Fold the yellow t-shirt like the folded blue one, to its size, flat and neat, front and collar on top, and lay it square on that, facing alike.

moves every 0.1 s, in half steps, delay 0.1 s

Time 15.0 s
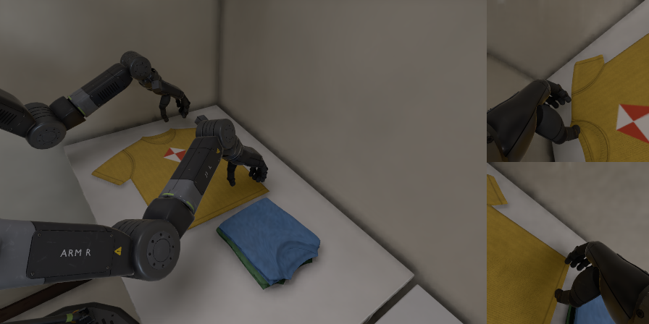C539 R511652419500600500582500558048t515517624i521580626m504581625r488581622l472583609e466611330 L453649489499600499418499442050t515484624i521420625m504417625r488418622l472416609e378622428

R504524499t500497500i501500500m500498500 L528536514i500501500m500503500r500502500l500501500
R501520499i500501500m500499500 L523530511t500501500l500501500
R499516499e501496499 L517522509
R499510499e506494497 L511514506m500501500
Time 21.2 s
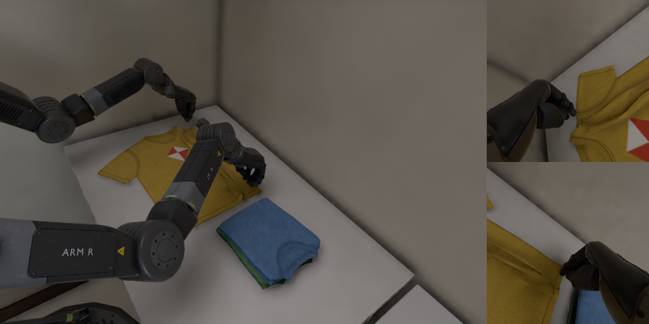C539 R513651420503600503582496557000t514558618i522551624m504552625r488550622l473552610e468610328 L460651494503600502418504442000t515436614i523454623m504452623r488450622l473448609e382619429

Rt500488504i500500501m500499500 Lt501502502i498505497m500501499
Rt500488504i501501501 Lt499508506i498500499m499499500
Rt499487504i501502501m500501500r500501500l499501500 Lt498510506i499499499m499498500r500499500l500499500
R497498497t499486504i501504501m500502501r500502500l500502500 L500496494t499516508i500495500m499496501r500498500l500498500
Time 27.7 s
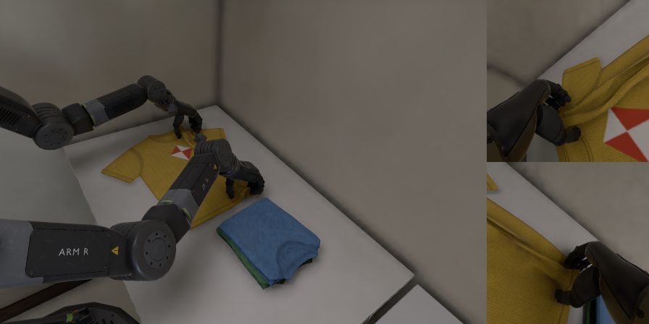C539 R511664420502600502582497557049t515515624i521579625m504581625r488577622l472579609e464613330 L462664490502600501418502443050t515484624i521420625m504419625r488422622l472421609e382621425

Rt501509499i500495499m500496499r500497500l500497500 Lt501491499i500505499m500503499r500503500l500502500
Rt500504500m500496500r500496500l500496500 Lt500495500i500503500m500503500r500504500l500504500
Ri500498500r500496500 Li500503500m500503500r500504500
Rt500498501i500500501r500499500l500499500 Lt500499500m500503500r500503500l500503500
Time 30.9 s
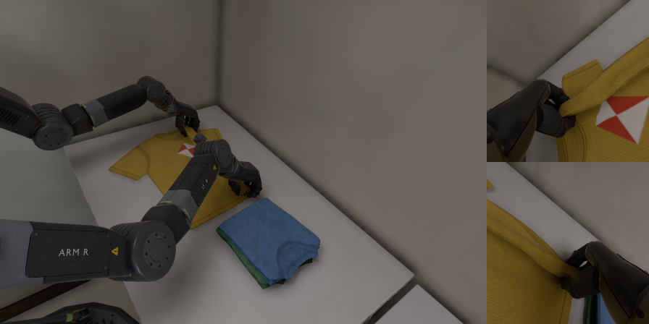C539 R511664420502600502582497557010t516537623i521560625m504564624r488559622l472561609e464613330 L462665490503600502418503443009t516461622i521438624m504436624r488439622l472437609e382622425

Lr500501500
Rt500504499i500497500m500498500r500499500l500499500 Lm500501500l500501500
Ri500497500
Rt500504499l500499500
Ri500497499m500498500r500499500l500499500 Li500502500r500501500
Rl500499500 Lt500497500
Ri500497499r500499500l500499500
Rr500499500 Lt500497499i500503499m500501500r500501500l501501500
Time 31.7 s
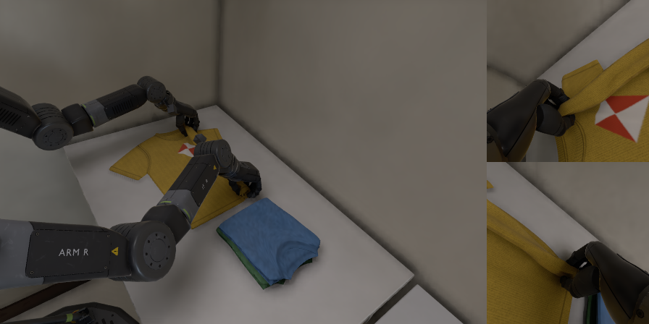C539 R511664420503600502582497557005t516539623i521558625m504561625r488557622l472558609e464613330 L462664490503600502418503443006t516459622i521440624m504437624r488441622l472439609e382622425

Lt500496499m500502500l501502500
Ri500496499 Lr500501500
Rt500505498 Ll500501500
Lr500501500
R499498496 L499496499i499503500
R499492496t500505499 L499492499
R500488497 L499488499m500502500r500501499l500501500
R500484497m500499500l500499500 L499484499t501496499i500504499r500502499
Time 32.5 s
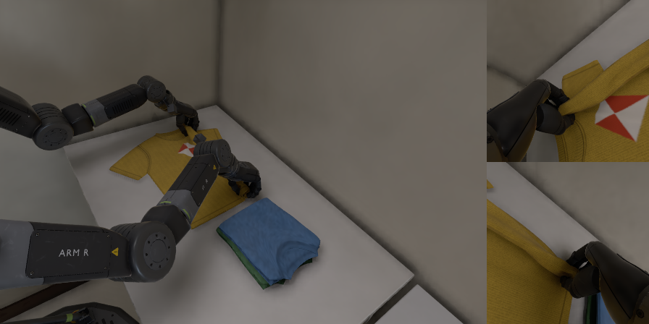C539 R511664420502600502582497557005t516540623i521558625m504561625r488556622l472558609e465613329 L462664490502600501418503443005t515459623i520441625m504438625r488442622l473440609e382621425

R500484497m500498499r500499500 L497484497t501495499l500501500
R500486497t500505498 L497484497l500501500
Lm500502499r500501500
R500494497 L501494499i500504499l500501500
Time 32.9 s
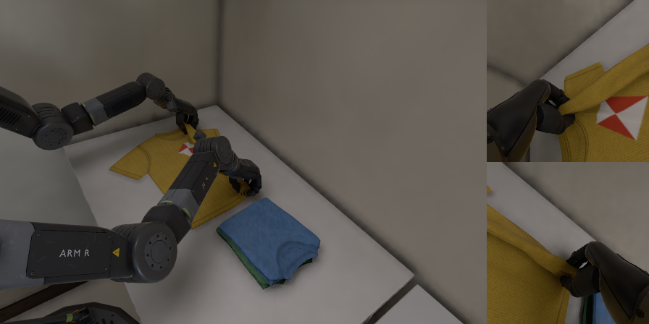C539 R511661420503600502582497557004t516540623i521558625m504560624r488556622l472557609e465613329 L461661490502600501418503443004t515459623i521441625m504439625r488443621l472442609e381621426

Rm500499500 Lt501495498r500502500
Lm500502500
Lr500501500
hold
R499498499 L499496496t500494498
L499494496
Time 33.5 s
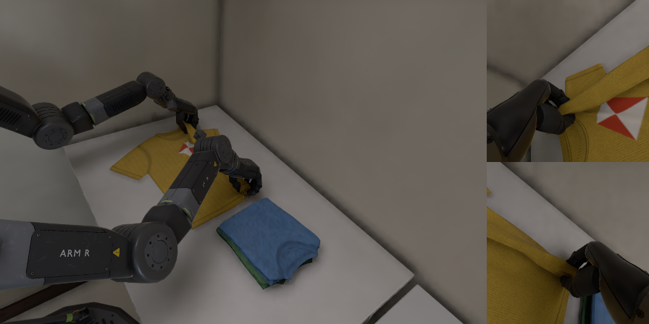C539 R511661420502600502582497557004t516540623i521558625m504560625r488556622l472557609e465613329 L462661490502600501418503443003t516459623i521441625m504440625r488445622l472443609e381621426

L499494496
hold
hold
hold
R499492499 L500492497
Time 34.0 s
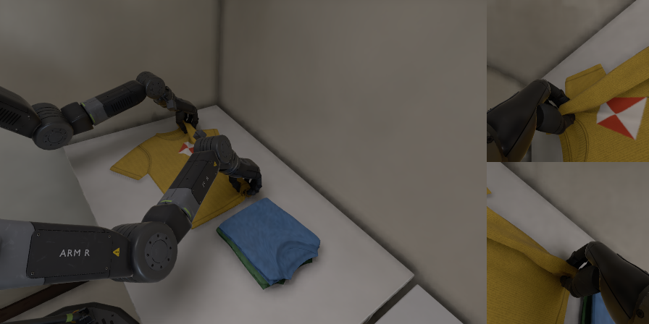C539 R511661420502600502582497557004t516540623i521558625m504560625r488556622l472557609e465613329 L462661490502600501418503443003t515459623i521441625m504440625r488445622l472443609e381621426

R500488497 L500488497501500499500
R500480497501500499500 L501480499
R500476497503500497500 L501476499503500497500
R501472499503500497500 L503468500
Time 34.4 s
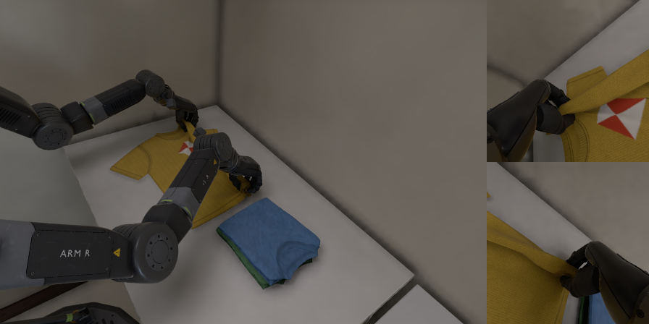C539 R511658420503600503582496557004t516540623i521558625m504560625r488556622l472557609e466613328 L462658490504600502418504443003t515459623i521441625m504440625r488445622l472443609e381621426

R501468499503500497500 L500466500503500497500
R503462500503500494500 L503462500503500494500
R503462500503500494500 L501464499503500494500
R501462499 L501462499
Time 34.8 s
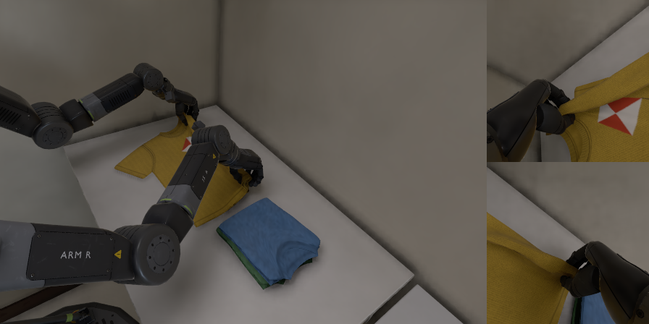C539 R511651421507600505582492557004t516540623i521558625m504560625r488556622l472557609e467612328 L463651490507600504418508443003t515459623i521441625m504440625r488445622l472443609e381621426

R501464499503500497500 L501460499503500497500
R503464500504500496500 L503462500504500496500l500501500
R504464499504500496500e513490496 L503464500504500496500
R501460499503500494500 L501462499503500494500
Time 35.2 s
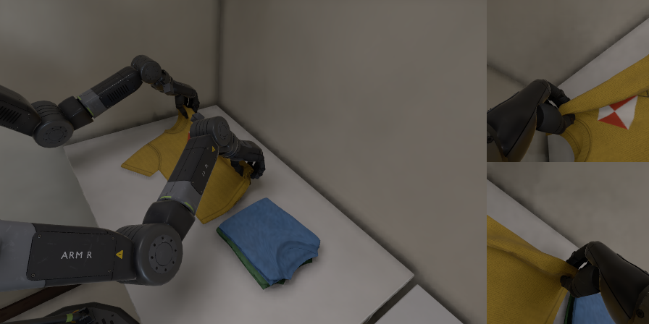C539 R512644421509599507581489557004t516540623i521558625m504560625r488556622l472557609e468611327 L463644491509599507419511443003t515459623i521441625m504440625r488445622l472443609e381621427

R501462499501500496500 L501460499
R500464500503500497500 L500462500503500497500
R503462500504500496500 L501462501504500496500
R501462499 L503462500504500496500
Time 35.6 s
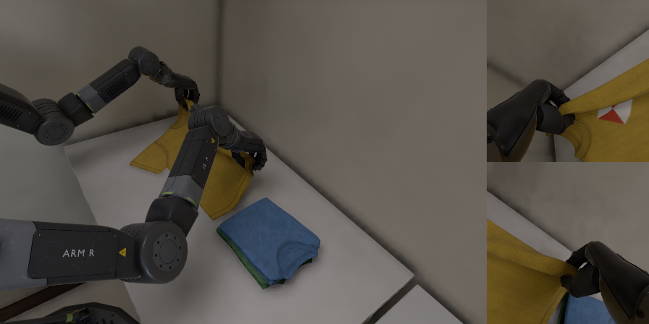C539 R513637421512599509581485557004t516540623i521558625m504560625r488556622l472557609e470609327 L464636491512599509419515443003t515459623i521441625m504440625r488445622l472444609e381620428

R503462497503500497500 L503462497503500494500
R503462500504500496500 L501460499
R504464499503500494500 L501464499503500497500
R501470499501500496500 L503468500503500497500
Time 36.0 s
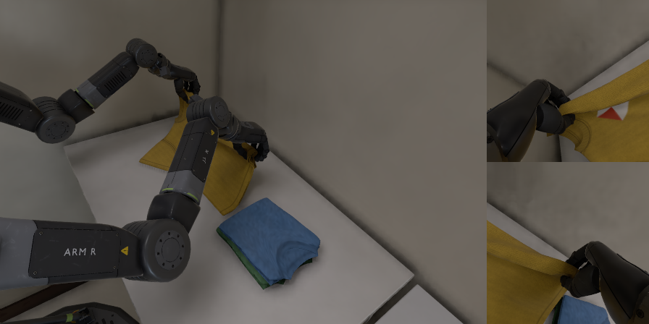C539 R513629422515598511580481556004t516540623i521558625m504560625r488556622l472557609e471608327 L464629491515598510420518443003t515459623i521441625m504440625r488445622l472444609e382618429

R501474499503500497500 L501474499503500497500
R500480497 L501478499
R500484497501500499500 L500484497501500499500
L500490497
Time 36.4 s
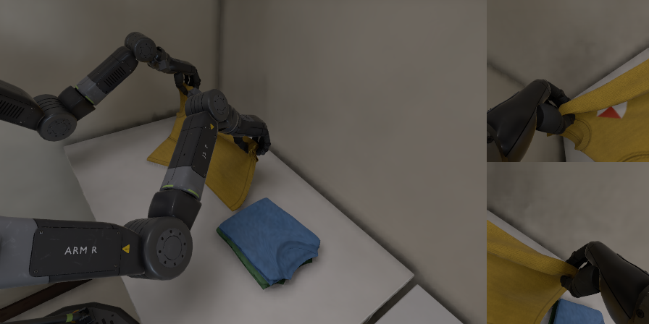C539 R514625422517598512580479556004t516540623i521558625m504560625r488556622l472557609e472607328 L465625492516598512420520444003t515459623i521441625m504440625r488445622l472444609e383617430

hold
hold
hold
R500496497
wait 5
R500494497 L501492499501500499500
R501490499501500499500 L501488499
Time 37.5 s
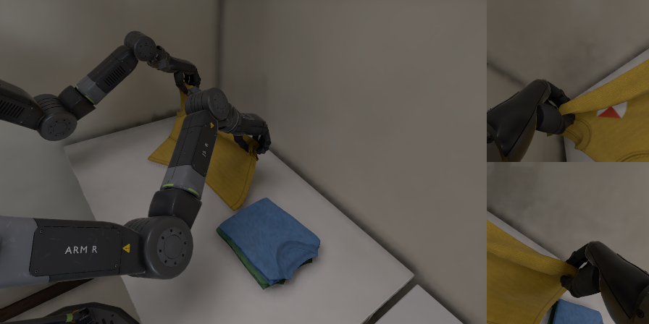C539 R514625422517598512580479556004t516540623i521558625m504560625r488556622l472557609e472607328 L465625492517598512420521444003t515459623i521441625m504440625r488445622l472444609e383617430

R504482501 L503482500501500499500
R506478503501500499500 L504478501501500499500
R508474503501500499500 L508472503503500497500
R508472503503500497500 L510468504m500502499
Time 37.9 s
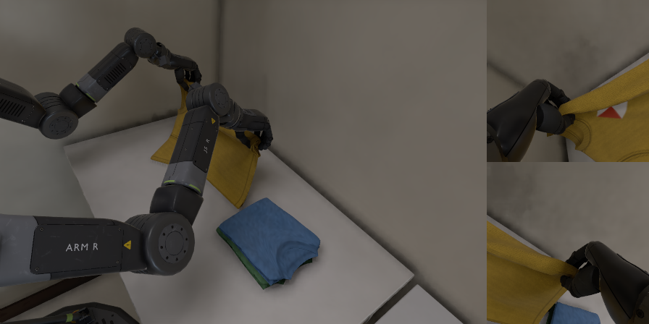C539 R515621423518598513580478556004t516540623i521558625m504560625r488556622l472557609e473605329 L466621493518597513420522444003t515459623i521441625m504440625r488445622l472444609e384616431

R510466504503500497500 L510464504501500496500
R510462504501500496500 L510464504501500496500
R510462504501500496500 L511462506503500497500
R510462504504500496500 L511462506503500497500
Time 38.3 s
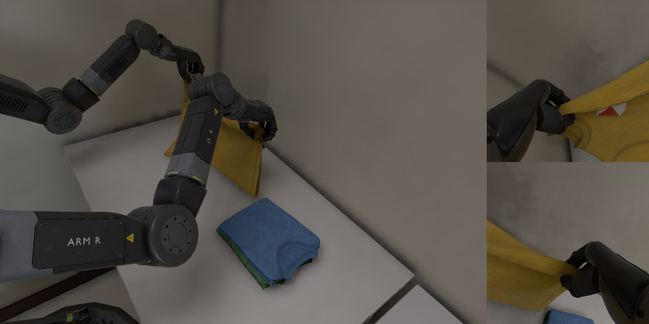C539 R517614425521597514579475556004t516540623i521558625m504560625r488556622l472557609e474602331 L469614494520597514421525444003t515459623i521441625m504440625r488445622l472444609e387612433

R511464506504500496500 L511462506504500496500
R511464506 L510464504
R510462504503500497500 L510462504503500497500
R510464504503500497500e511478506 L510462504503500494500
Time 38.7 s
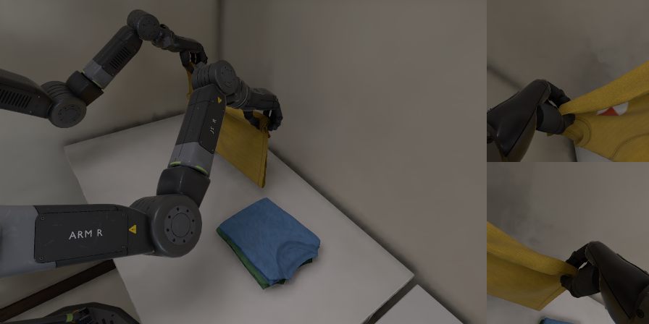C539 R520607426523596516579472555004t516540623i521558625m504560625r488556622l472557609e475598333 L471607496522596516421528445003t515459623i521441625m504440625r488445622l472444609e389609435

R511464503503500494500 L511462506
R513464504 L511462506503500497500
R513462504503500497500 L510462504503500497500
R510462504503500497500 L510464504504500496500
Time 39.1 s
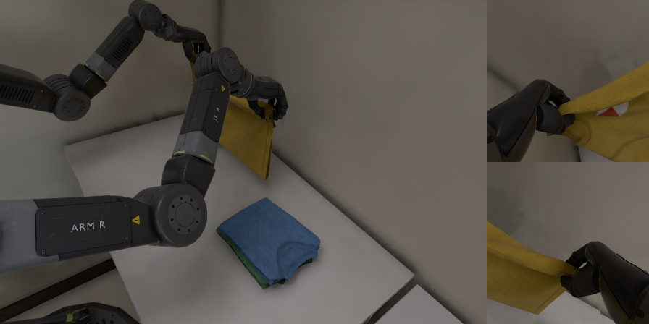C539 R523600428525595518578469555004t516540623i521558625m504560625r488556622l472557609e477593335 L474600498525595518422531445003t515459623i521441625m504440625r488445622l472444609e392605437

R510462504504500496500 L510462504
R510464504 L510462504501500496500
R511464503503500497500 L511460506501500496500
R510464504503500494500 L513464504504500496500
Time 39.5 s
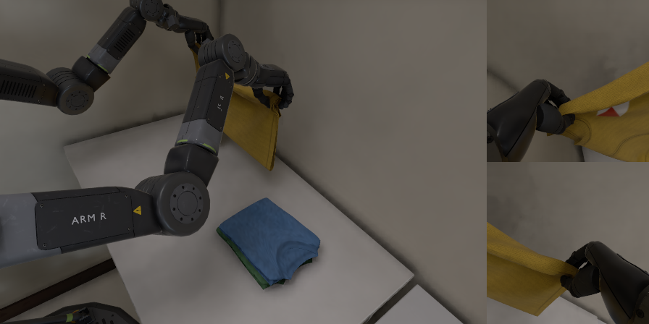C539 R525593430527594519577466554004t516540623i521558625m504560625r488556622l472557609e478589336 L476592500528594519423534446003t515459623i521441625m504440625r488445622l472444609e395600438

R510466504 L511466503
R510466504503500497500 L508466503503500497500
R507470501503500497500 L506470503501500496500
R506476500 L507476501
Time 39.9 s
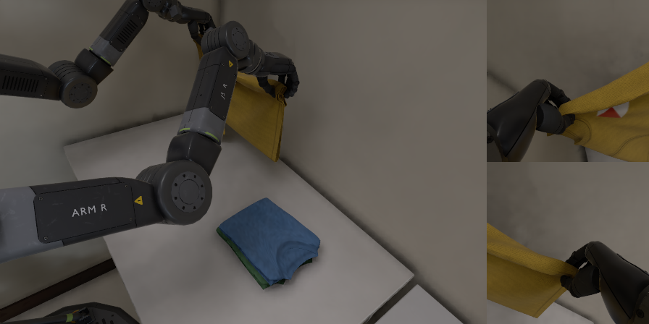C539 R527586431530593521576464553004t516540623i521558625m504560625r488556622l472557609e478585338 L478586501530593521424536447003t515459623i521441625m504440625r488445622l472444609e397597440

R504482501 L506480500501500499500
R503486500501500499500 L503484500
L500490497501500499500
hold
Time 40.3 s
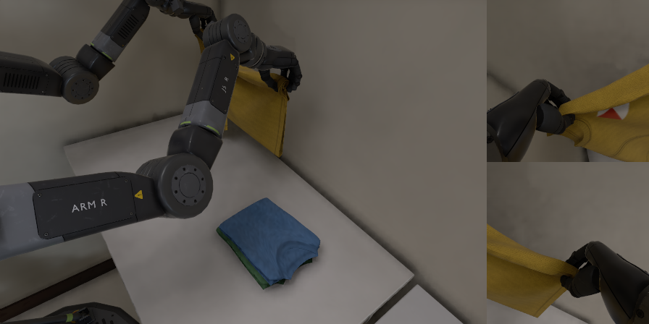C539 R528584432531593522576463553004t516540623i521558625m504560625r488556622l472557609e478584339 L479583502531593521424537447003t515459623i521441625m504440625r488445622l472444609e398595440

hold
hold
hold
hold
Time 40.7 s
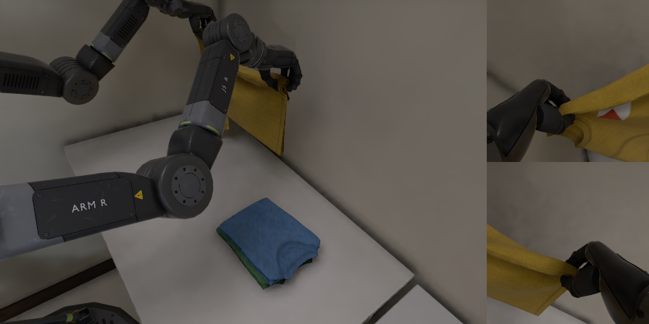C539 R528584432531593522576462553004t516540623i521558625m504560625r488556622l472557609e479584339 L479583502531593521424538447003t515459623i521441625m504440625r488445622l472444609e398595440

hold
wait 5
R500502497 L499502499
R500506497 L499506499
R499514496 L499512496
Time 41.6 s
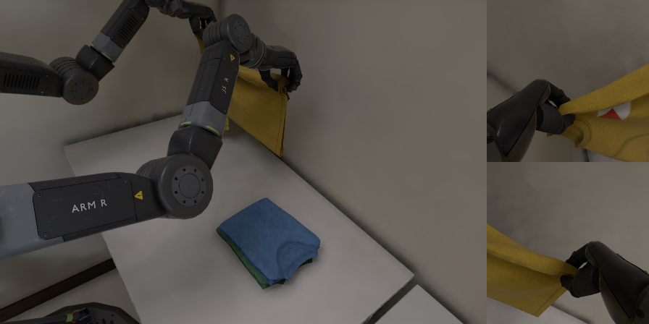C539 R528585432531593522576462553004t516540623i521558625m504560625r488556622l472557609e478584339 L479584502531593521424538447003t515459623i521441625m504440625r488445622l472444609e397596440

R499516496 L499516496
R497522494 L499520496
R497524494 L497522494
R496524493 L496524493
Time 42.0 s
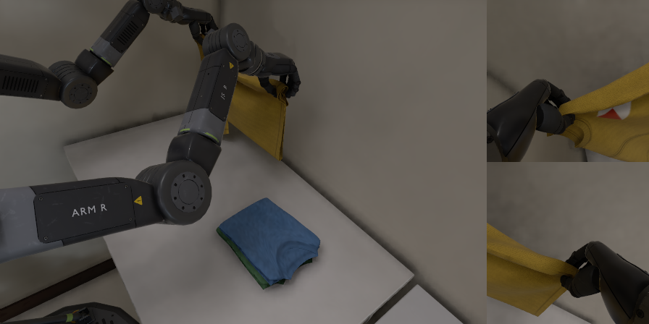C539 R528590432531593522576463553004t516540623i521558625m504560625r488556622l472557609e478587338 L479589501531593521424538447003t515459623i521441625m504440625r488445622l472444609e396598439

R494522494 L493524493
R490522490 L489520491
R483520486 L483518489
R476516481501500499500 L476516481501500499500
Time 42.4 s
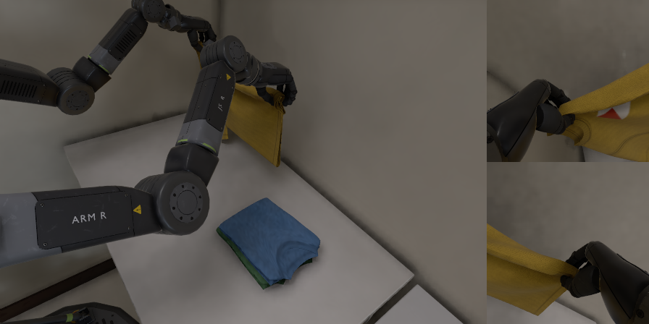C539 R526595430531593522576462553004t516540623i521558625m504560625r488556622l472557609e477592335 L477594500531593522424538447003t515459623i521441625m504440625r488445622l472444609e393603438

R472514477e502524479 L472514477
R469514474501500499500 L469512474501500499500e480534483
R468514473501500499500 L468512473501500499500
R468514473501500499500 L468514473501500499500
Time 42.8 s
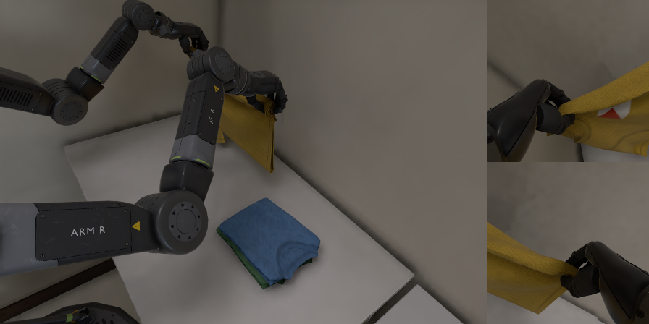C539 R520598426532592523575461553004t516540623i521558625m504560625r488556622l472557609e477598331 L471598496532592523425539447003t515459623i521441625m504440625r488445622l472444609e389610434

R466514474 L468514476501500499500
R469516477501500499500 L469516477501500499500
R473518479501500499500 L470516479
R476520479500500497500 L473518479501500499500
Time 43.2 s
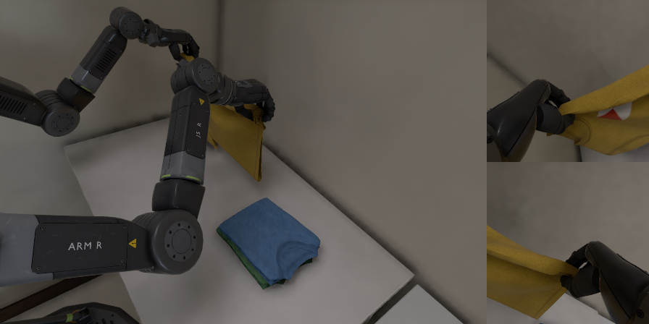C539 R513602421533591524575459552004t516540623i521558625m504560625r488556622l472557609e475604326 L464601491533591524425541448003t515459623i521441625m504440625r488445622l472444609e383617431

R475518480 L476518479
R475520480501500499500 L475520480501500499500
R475520480 L476520481
R476522481501500499500 L476520481500500497500
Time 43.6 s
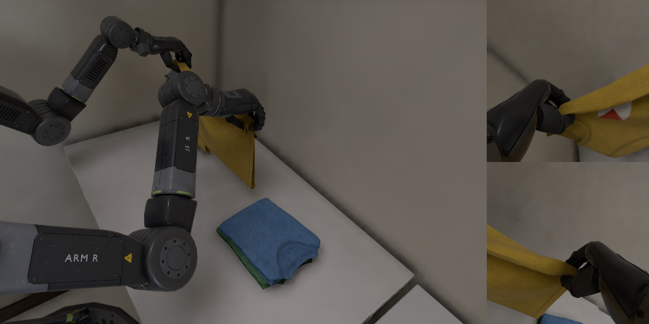C539 R508606418534591524574458552004t516540623i521558625m504560625r488556622l472557609e473609322 L459606488534591524426542448003t515459623i521441625m504440625r488445622l472444609e377622428

R476522481 L476520481
R476522481501500499500 L476520481501500499500
R478520480503500497500 L476522481503500497500
R478524480 L476522481
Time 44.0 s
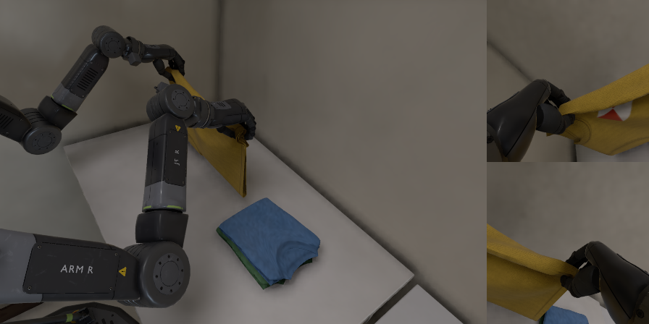C539 R503611414536590525574456552004t516540623i521558625m504560625r488556622l472557609e471614318 L454611484536590525427544448003t515459623i521441625m504440625r488445622l472444609e371627423

R479524481e493516479 L479522481501500499500
R477524483501500499500e493514479 L479522481501500499500
R479522484 L480524483501500499500
R482520484500500497500 L482520484
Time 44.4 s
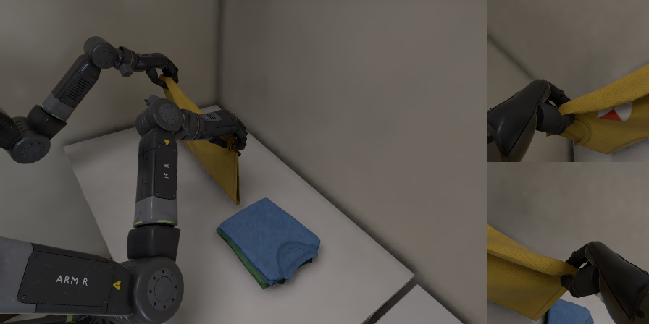C539 R499616411537589526573455551004t516540622i521558625m504560625r488556622l472557609e469617314 L450616481537589526427545449003t515459623i521441625m504440625r488445622l472444609e365630418

R483518486 L483518486501500499500
R486516489501500499500 L486514489
R490514490 L487512490501500499500
R492508491501500499500 L492508491
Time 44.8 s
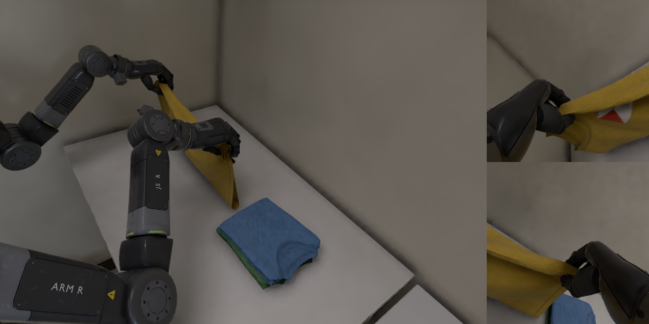C539 R496620409538589527572454551004t516540622i521559625m504560625r488556622l472557609e467620311 L447620479538589527428546449003t515458623i521441625m504440625r488445622l472444609e361633415

R493506493 L496506493
hold
hold
L499498499
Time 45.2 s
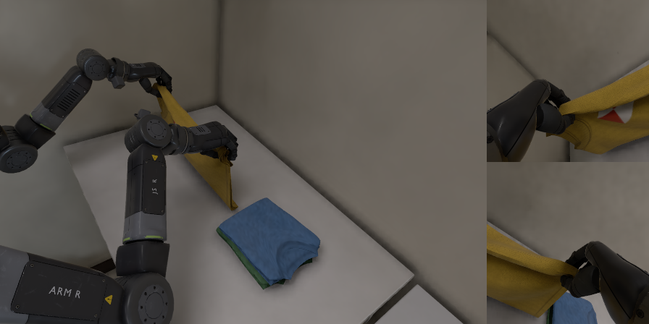C539 R495621409538588527572453551004t516540622i521559625m504560625r488556622l472557609e467621310 L446621479538588527428547449003t515458623i521441625m504440625r488445622l472444609e360633414

hold
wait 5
R497500494 L497500494
R493504493 L493504493
R490508490501500499500 L489508489501500499500
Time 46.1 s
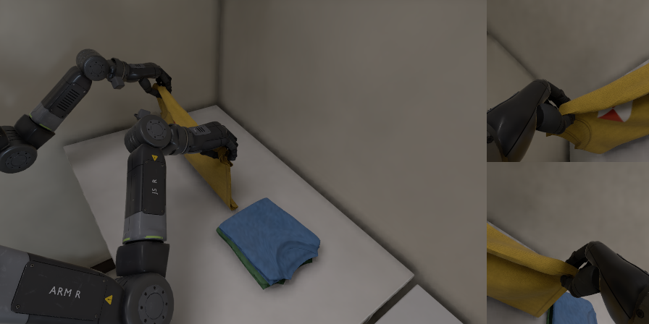C539 R495622408538588527572453551004t516540622i521559625m504560625r488556622l472557609e466621309 L446622478538589527428547449003t515458623i521441625m504440625r488445622l472444609e359633413

R486510489 L486508489
R483514486 L483514486
R480518483 L479516484
R478522480501500499500 L476522481501500499500
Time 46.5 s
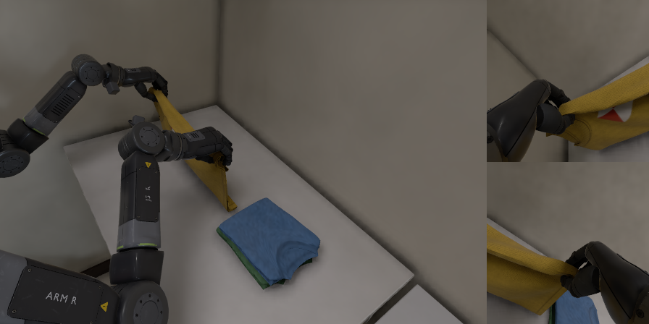C539 R491625406539588527572453551004t516540622i521559625m504560625r488556622l472557609e464624307 L442625476539588527428547449003t515458623i521441625m504440625r488445622l472444609e354635410

R475526480 L475524480e472512466
R472526480 L473526479
R473526479501500499500e489512477 L475524480501500499500
R475526480 L475526480
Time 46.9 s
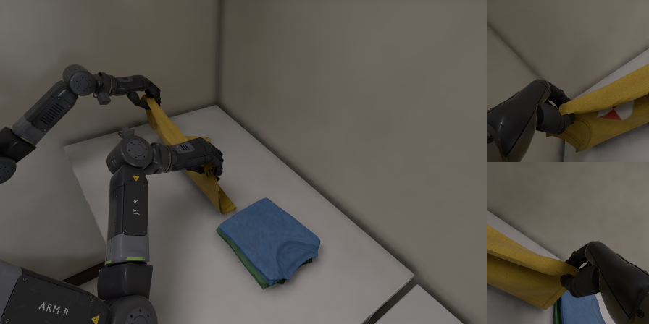C539 R486631402540587528571451550004t516540622i521559625m504560625r488556622l472557609e461627302 L437630472540587528429549450003t515458623i521441625m504440625r488445622l472444609e348637403

R476528481 L475526480
R476528481 L475528480501500499500
R475528480501500499500 L476528481
R475528480 L476528481
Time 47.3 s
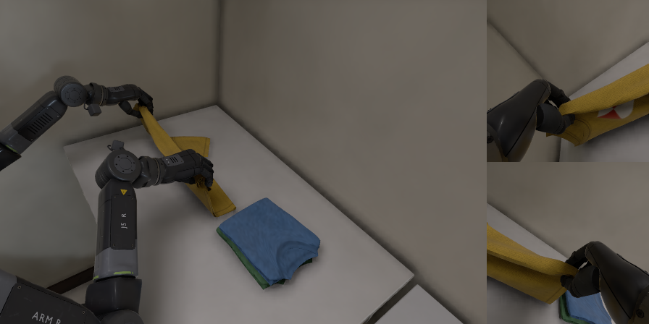C539 R480637398540587529571450550004t516541622i521559625m504560625r488556622l472557609e457630297 L431636468540587529429550450003t515458623i521441625m504440625r488445622l472444609e341638396

R476528481 L476528481500500497500
R476530481501500499500 L476528481
R476530481 L476528481501500499500
R477530483501500499500e487506479 L476530481
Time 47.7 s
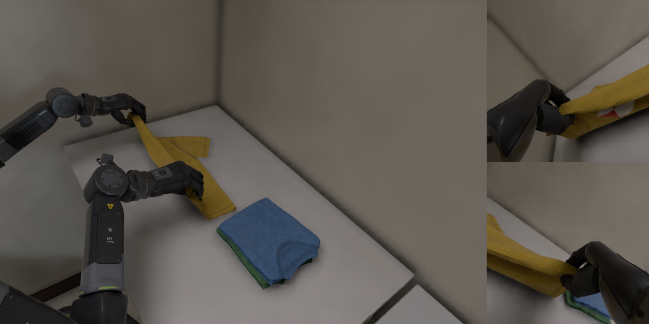C539 R475643395541586530570449549004t516541622i521559625m504560625r488556622l472557609e453632292 L426642465542586529430551450003t515458623i521441625m504440625r488445622l472444609e334637390

R477530483500500497500 L477530483501500499500e458488480
R479530481 L477530483501500499500e451484490
R477530483501500499500 L477530483501500499500
R477530483 L477530483501500499500
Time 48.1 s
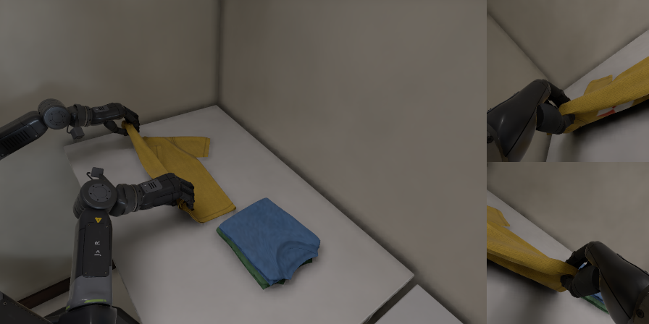C539 R470649391543585530570448549004t516541622i521559625m504560625r488556622l472557609e450633288 L421649461543585530430552451003t515458623i521441625m504440625r488445622l472444609e325635387

R477532483501500499500 L477530483
R477530483 L479530481
R479530481 L477528483
R480526483 L479524484
